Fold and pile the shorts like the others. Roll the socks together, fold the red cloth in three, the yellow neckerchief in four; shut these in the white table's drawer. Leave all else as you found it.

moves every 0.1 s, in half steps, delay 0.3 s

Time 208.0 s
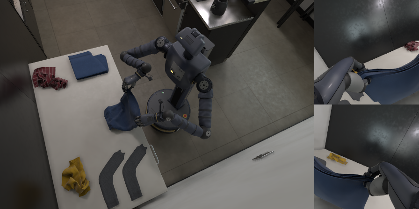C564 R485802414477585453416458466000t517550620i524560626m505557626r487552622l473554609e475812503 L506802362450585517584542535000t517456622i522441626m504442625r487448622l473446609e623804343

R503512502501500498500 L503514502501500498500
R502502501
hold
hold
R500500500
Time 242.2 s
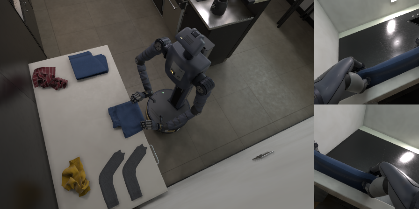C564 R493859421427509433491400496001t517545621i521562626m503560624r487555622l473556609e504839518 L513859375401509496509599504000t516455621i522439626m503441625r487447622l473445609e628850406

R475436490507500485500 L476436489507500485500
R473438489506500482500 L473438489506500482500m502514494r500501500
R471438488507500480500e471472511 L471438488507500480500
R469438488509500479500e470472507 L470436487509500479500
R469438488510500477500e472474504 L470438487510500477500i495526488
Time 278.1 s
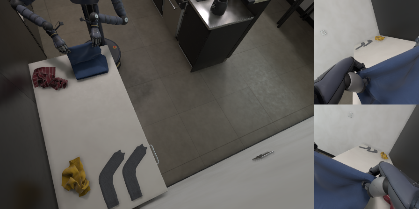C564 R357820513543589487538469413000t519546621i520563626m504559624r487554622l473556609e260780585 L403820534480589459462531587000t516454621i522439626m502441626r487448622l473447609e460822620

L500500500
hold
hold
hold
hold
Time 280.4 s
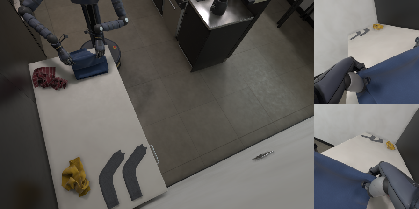C564 R364835497537593501540486409000t519545621i520563626m504559624r487554622l473556609e275782571 L410835517474593474460514591000t516453621i522439626m502441626r487448622l473447609e461818614

R510520473510500504500 L512522476510498504500
R510520473510500504500 L510520475510498504500
R512520474509500505500 L510520473511500506500
R512520474511500506500 L512520474511500506500e500484476
R512520474511500506500 L514520474511500506500
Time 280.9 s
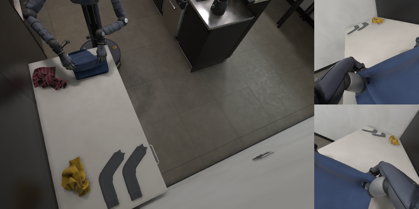C564 R367841490534594510540495409000t519545621i520563626m504559624r487554622l473556609e285782565 L413841511471594482460505591000t516453621i522439626m502441626r487448622l473447609e460817610

R510518475509500505500 L512518478510500504500
R507514481508500503500 L509514481508500503500
R506510487506502503500 L504510486506500503500
R505506491504502503500 L504506490504500501500
hold
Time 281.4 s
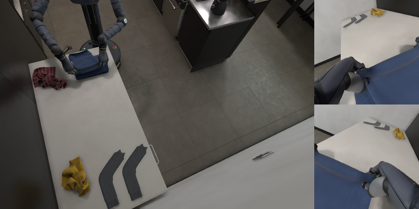C564 R369846484529594519541506409000t519545621i520563626m504559624r487554622l473556609e298783560 L416846504466594491460494592000t516453621i522439626m502441626r487448622l473447609e458813604

R500500498
L500500500
hold
hold
hold
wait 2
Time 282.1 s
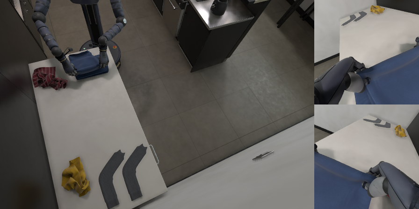C564 R370848482528594521540508409000t519545621i520563626m504559624r487554622l473556609e303783559 L416847503466594493460492591000t516453621i522439626m502441626r487448622l473447609e457812601

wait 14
Rt501527485i500475490m500492496 Lt504471484i497526489m502513494
Rt499520491i500480493m500494498 Lt502485494i498518494m502509496r500498500l500497500
R500500498t498517492i499481493m500495498 Lt500505502i498506498m502502498r500493500l499493500
Rt496507497i497488496m500497499r500503500l500502500 L500500498t499512503i498502499m501500499r500492500l499492500
R502498498t495491501i499497498m500502500r500508500l500507500 Lt499516502i498499498m501498498r500491500l499491500
R503498496t495487502i499500499m500503500r500508500l500507500 L503498496t499513502m501497499l500494500
R501498496t496485502i499504499m500506500r500509500l500508500 L503498496t500511501i499495499m500495500r500494500l501494500
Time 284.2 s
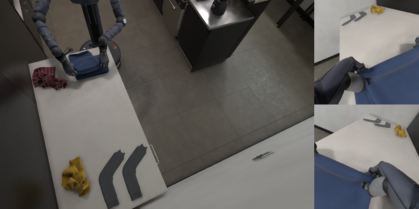C564 R370848482528594521540509409002t520544622i522563626m504559625r487555622l473557609e303783559 L416848502466594494460492591005t515460623i521439626m504440626r487442622l472441609e457812601

R501498496t497487502l500506500 L503498496t500504500i500496500m500496500
R501498494t499491501i499506500m500505501r500506500l500507500 L501500496t500502499i500495500m500495500r500495500l500495500
R503498494t500497500i500504500m500503500 L501498494
R503496492t501498499i500504500m500505500r500505500l500505500 L503498492t500503500i501495500m500495500r500495500l500495500
R504494490 L505494491
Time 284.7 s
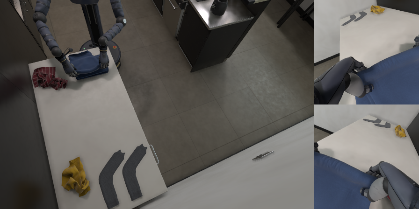C564 R371847481528594521540509409024t514526625i521566625m504565625r487566622l473567609e304783558 L417847501466594493460492591024t515474625i520435625m504435625r487434622l473432609e457811601

R506488485496500499500t500496500i500504500m500505500r500505500l500505500 L508488485t500505500i500495500m500495500r500495500l500495500
R508478475494500499500 L514476476502500498500
R509468469490500500500t500495500i500505500m500505500r500505500l500505500 L516466472t500506500i500495500m500495500r500495500l500495500
R509460471488500500500 L518460473501500496500
R501460478488500500500t500496500i500503500m500503500r500503500l500503500e493478493 L515460482501500496500t500504500i500497500m500497500r500497500l500497500
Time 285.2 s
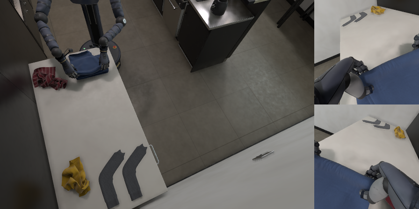C564 R372845478528594519540507409035t515522624i521572625m504572625r487573622l473574609e307782558 L419846498466594494460492591035t515478624i521428625m504428625r487427622l473426609e457810599

R495460491490500500500m500502500l500502500 L511460496501500496500m500498500
R488460502490500500500i500502500r500501500l500502500 L507460509501500494500i500499500r500499500l500498500
R482460509492500501500 L503460517497500493500m500499500
R477460517492500501500t501499500m500501500r500501500 L498458524495500493500t501501500i500499500m500499500r500499500
R472458522492500501500 L497460534493500493500
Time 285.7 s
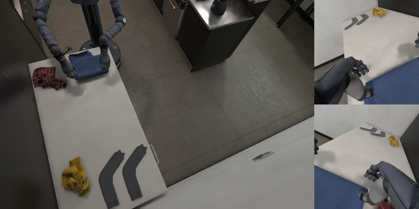C564 R373835472528595510540498408045t514517624i521576625m504577625r487577622l473579609e308777556 L422835494469595495460492591045t514483624i521423625m504423625r487423622l473421610e457804593

R467456529490500500500t500499500i500501500r500501500l500501500 L495458544491500491500t500501500m500499500r500499500l500499500
R462454537490500500500t500499500 L492456551491500491500e527506520
R455454544492500501500t500499500m500501500r500501500 L491452559489500490500t500501500i500499500m500499500r500499500
R450454549492500501500t500499500 L488452567488500488500
R452456551492500501500t500499500i500501500r500501500l500501500e425474537 L487456569488500488500t500501500r500499500
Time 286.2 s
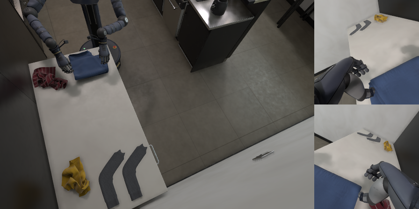C564 R364823478527596500540489409047t515516624i521578625m504578625r487578622l472581609e288773560 L422823504477597488459502591047t515484624i521422625m504422625r487422622l473419610e463805597

R456460550494500501500 L486462565489500490500
R463468543496500501500 L488468553493500493500
R471478532 L492478541495500493500
R481488519498500500500 L496486526
R493494509 L498494510
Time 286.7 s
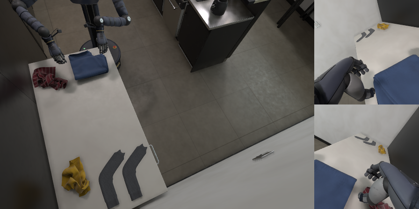C564 R352812491526596493539483410049t515515624i521579625m504579625r487579622l472582609e270767569 L419812520486596478460515590049t515485624i521422625m504421625r487421622l473419610e468808603

L500498502500502500500
hold
L500500500500500500500
hold
L498502500
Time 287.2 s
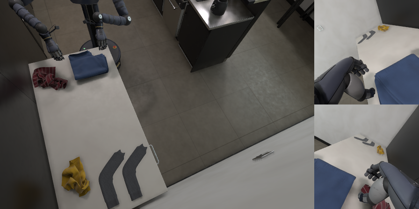C564 R349810493526596492539482410049t515515624i521579625m504579625r487579622l472582609e266766572 L418810524488596476461517590049t515485624i521422625m504421625r487421622l473419610e468808604

R494498497501502504500 L491506495502500498500
R487496494503504509500 L481512491507502497500t500499500r500502500l500502500
R479492493504506511500 L472518486511504494500t500493500i500503500m500502500
R473492494506510513500 L462526482513504492500t500496500m500503500r500503500
R463492492507514517500 L451536478515504492500t500492499i500504500r500503500l500503500
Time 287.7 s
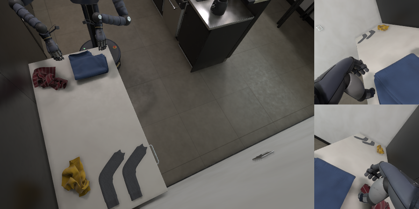C564 R348810493523597493538484409049t515515624i521579625m504579625r487579622l472582609e267766571 L417811523489597478461516591049t515485624i521422625m504421625r487421622l473419610e466808602

R457494491507518519500 L445542475516504490500t501481496i500510499m500506499r500505500l500505500
R453494493507520517500 L443546473516506490500t500501500i500502500m500502500e449490464
R452496495506520515500 L445548473513504492500t501491498i500506499m500504499r500506500l500505500e450490468
R450498494506522513500 L447550476511504494500t500505502i500501501m500502501r500504500l500501500
R448498496504524511500 L447552478509502495500t500500502i500503501m500504501r500505500l500504500
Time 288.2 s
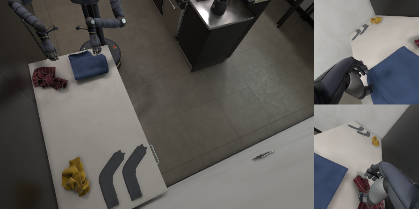C564 R338808491509600497527495404049t515515624i521579625m504579625r487579622l472582609e267762570 L404821517496600493466506594027t515470622i521430625m504427625r487427622l473425610e454806593

R446498498503524507500 L449552478505502497500t499502502i500502501m500504501l500504500
R445500500502524502500e484492514 L450554482t500499500i500503500m500505500r500503500
R443504503502526502500e481488515 L448556496500500500500t500491498i500505499m500503499l500503500
R444506506500528502500e481494517 L446558510t501484496i500509498m500504499r500502500
R450508508500528500500 L449554518t500498500i500502500m500501500l500502500e470510508
